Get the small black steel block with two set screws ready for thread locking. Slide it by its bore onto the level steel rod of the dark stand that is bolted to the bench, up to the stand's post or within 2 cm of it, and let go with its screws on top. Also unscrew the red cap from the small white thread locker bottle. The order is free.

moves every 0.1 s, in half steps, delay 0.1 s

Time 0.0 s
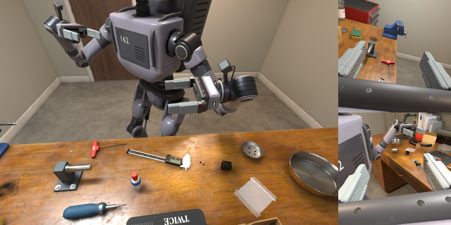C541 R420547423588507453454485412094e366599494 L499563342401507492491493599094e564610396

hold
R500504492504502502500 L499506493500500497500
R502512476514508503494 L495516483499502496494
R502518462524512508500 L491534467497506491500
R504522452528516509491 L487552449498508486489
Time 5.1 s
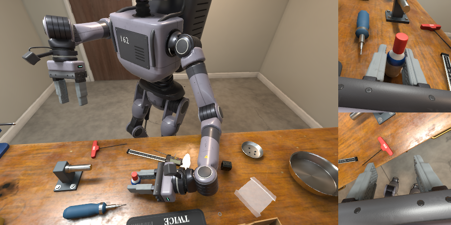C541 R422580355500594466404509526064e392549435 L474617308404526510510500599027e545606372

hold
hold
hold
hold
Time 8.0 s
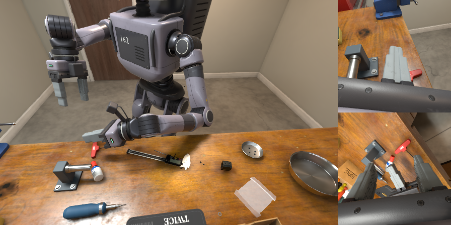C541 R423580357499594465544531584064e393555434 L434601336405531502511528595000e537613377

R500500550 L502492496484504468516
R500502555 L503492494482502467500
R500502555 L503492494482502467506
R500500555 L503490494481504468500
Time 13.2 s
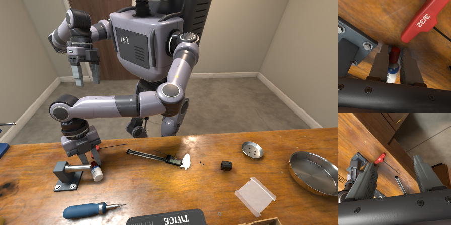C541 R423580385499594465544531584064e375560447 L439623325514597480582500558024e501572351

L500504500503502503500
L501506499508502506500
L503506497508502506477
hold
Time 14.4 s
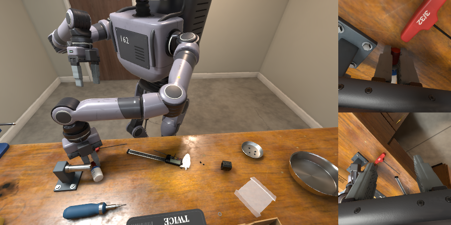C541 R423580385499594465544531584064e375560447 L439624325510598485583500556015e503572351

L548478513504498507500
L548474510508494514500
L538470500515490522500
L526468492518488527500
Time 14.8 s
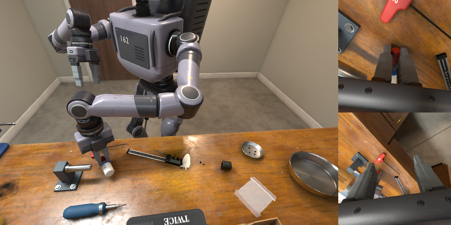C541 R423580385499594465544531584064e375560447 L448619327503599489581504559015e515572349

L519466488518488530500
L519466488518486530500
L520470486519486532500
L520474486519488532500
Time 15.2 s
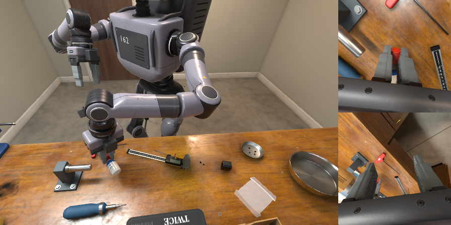C541 R423580385499594465544531584064e375560447 L453612325482598501573512567015e527571349

L522478485519488532500
L522480485518488530500
L522480485518486530500
R500500497 L520480486518486530500
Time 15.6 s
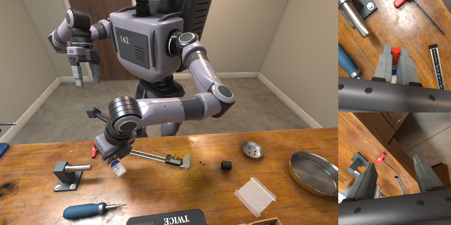C541 R423580385499594465544531584064e375560447 L457608322460591512563518576015e539572351

R500500486500504497500 L522482485518488530500
R499500470500506497500 L523482484518488533500
R500500456500510497500 L523486484518488533500
R499500449500512497500 L523490484519486532500
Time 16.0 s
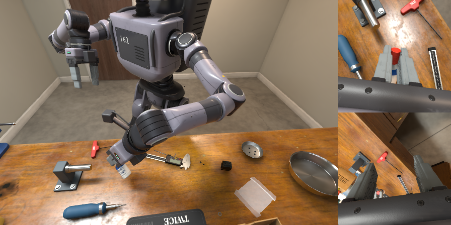C541 R423580380500594466547531583064e376560445 L461604318439577518551520584015e548573354

R501500446499512496500 L522494485518488530500
R500500445499512496500 L523496484518486530500
R500498445500512497500 L523498484518488530500
R499498446500512497500 L525496482518488530500
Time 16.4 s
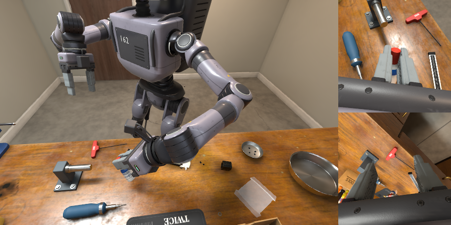C541 R423580369499594466555529578064e382558441 L466602315422560521538518591015e555574358

R499500446499512496500 L523496484518488533500
R499500446499510496500 L523498484518486533500
R500500453499510496500 L522504485518486530500
R501500463499508496500 L520508486518488530500
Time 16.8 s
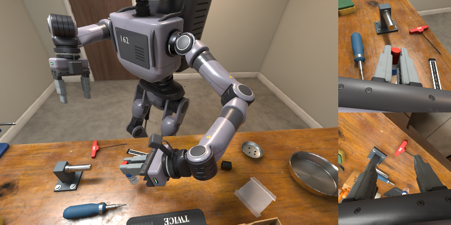C541 R422580358499594466562527574064e390555436 L471602311409537519525513596015e560577361

R501500480499504499500 L516512491519488532500
R499498493 L513514490518488530500
L513518490516488529500
L513518490515490524500
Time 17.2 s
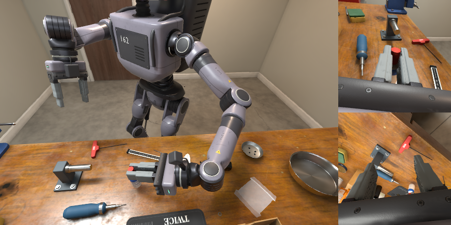C541 R422580354499594466564527572064e393553434 L475604309402515513514504599015e561583364

L509522495509494516500
L503520497503498506540
L499512501500500500540
L500504500500500500540
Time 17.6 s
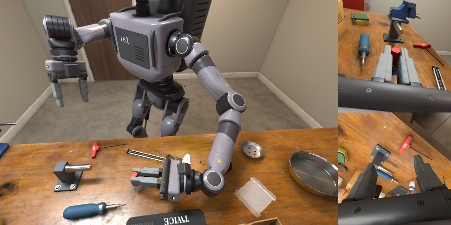C541 R422580355499594466564527572064e393553434 L476608308401505510510500599015e559589366

L500500500500500500540
L500500500500500500524
hold
hold
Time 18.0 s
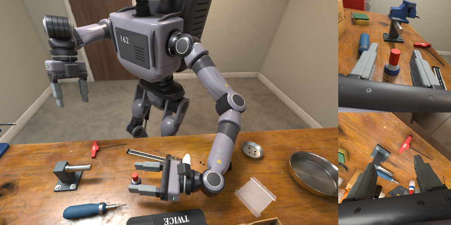C541 R422580355499594466564527572064e393553434 L476608308401504510510500599057e559589366

hold
L497512500500500492497
L494522500499500484500
L492530500498500477500
L492534500496500476500
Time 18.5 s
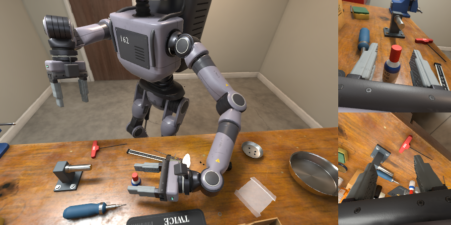C541 R422580355499594466564527572064e393553434 L475611308401512510510500599054e559588366

L493530498498500480495
L494524500499498484500
L497512500499498490500
hold
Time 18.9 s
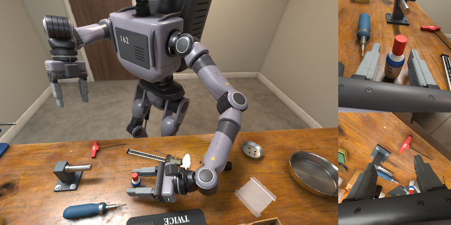C541 R422580355499594466564527572064e393553434 L474617308404525509510500600049e559587365

L501500499
L501500499500500500460
L500500500500500500460
L500500500500500500474
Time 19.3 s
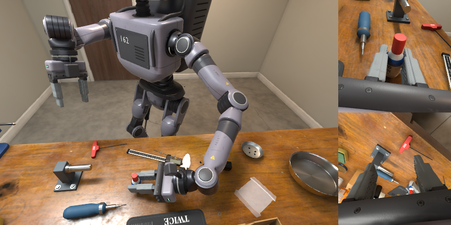C541 R422580355499594466564527572064e393553434 L474617308404526509510500600026e559586365

hold
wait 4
L497478503499500501500
L490454507494500500500
L473432518489500500500
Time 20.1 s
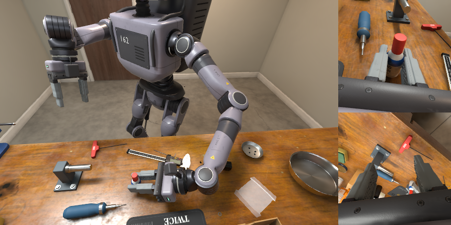C541 R422580354499594466564527572064e393553434 L474616308404526509510500600026e560586365

L455428531484500501500
L435446545484500501500
L419470557484500501500
L411488563486500500500
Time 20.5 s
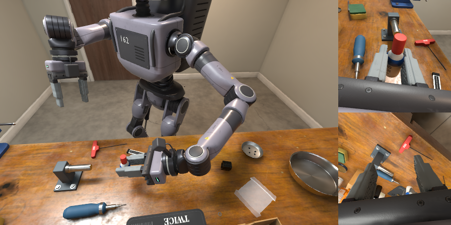C541 R422580355499594466564527572064e393553434 L465603314404527507510510599026e564580365

L409496564487500501500
L409498564487500501500
L409498564486500500500
L409498561486500500500
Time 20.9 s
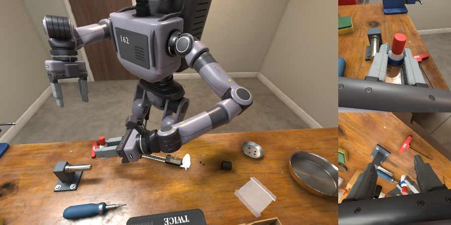C541 R422580355499594466564527572064e393553434 L446601328404527504510520598026e560582364

R501502499 L411498560486500500500
R502518493 L415498559487500501500e450486468
R500534489 L424496553489500500500e447480467
R499536487 L442498541492500500500e455488476
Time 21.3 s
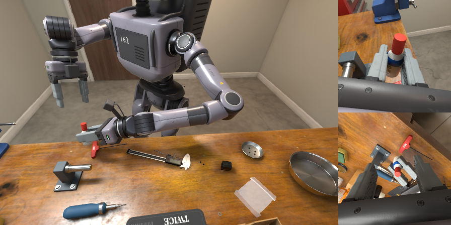C541 R423581354499594466564527572064e394554434 L428601341404527501510530595026e550582358

R500530489 L461498529494500500500e468498486
R502518493 L481500515497500500500
L493500504
R500500500
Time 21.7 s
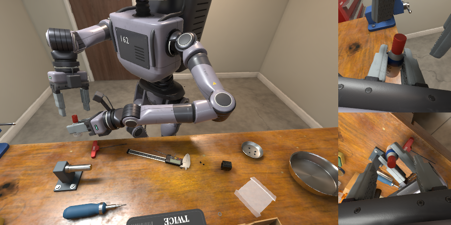C541 R422587352499594466564527572064e395557434 L419600347404527500510534594026e543581355

hold
R499502499500500500476
R497510491
R498520483499500499466
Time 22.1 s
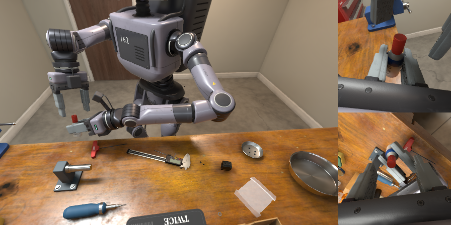C541 R422588351499594466564527572064e395557434 L419600347404527500510534594026e543581355

R498524483
R499520487
R500512494
hold
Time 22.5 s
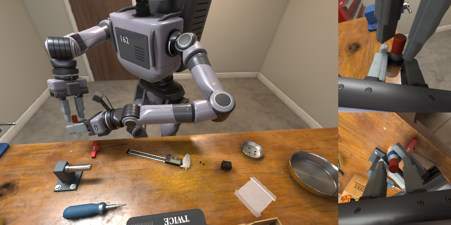C541 R422592348500594465564527572030e397558433 L419600347404527500510534594026e543581355

hold
R497500500500500500470
R500500500
R500500500
hold
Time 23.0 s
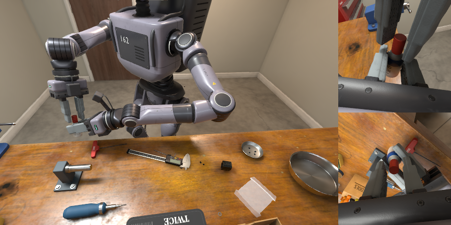C541 R422592348500594465564527572030e397559433 L419600347404527500510534594026e543581355

hold
hold
hold
hold
R500500500500480508500
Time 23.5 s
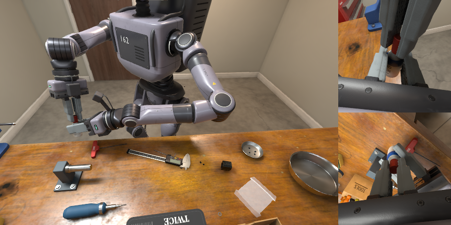C541 R422592348500594465564527572014e397559433 L419600347404527500510534593026e543581355

R500500500500458517500
R500500500501430527500
R500500500500412535500
R500500500499402540500
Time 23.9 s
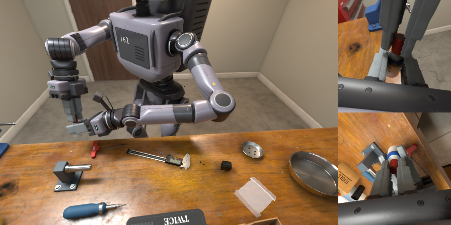C541 R422592348500594465531533589014e397557433 L419600347404527500509534593026e543581355

R500500500499400540500
R500500500498400538500
R500500500498400538500
R500500500498400538500
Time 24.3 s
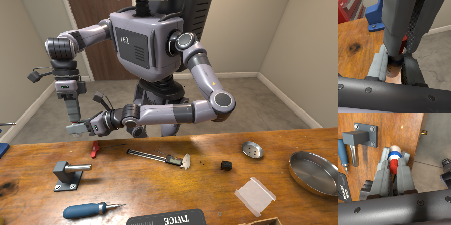C541 R422592349500594466456531584014e396555433 L419600347404527500510535593026e543581355

R500498497498400538500
R500498497498398538500e499500501
R501500499498400538500
R501500499496402537500
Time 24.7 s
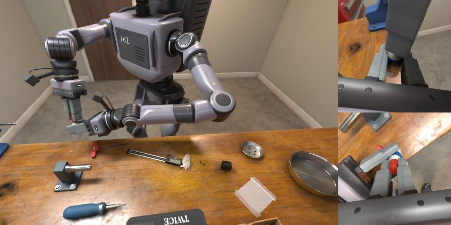C541 R422592349500594466406511532014e396553433 L419600347404527500510535593026e543581355

R503498497496400537500
R503500497499398537500
R504500499499400537500
R504500499498400535500
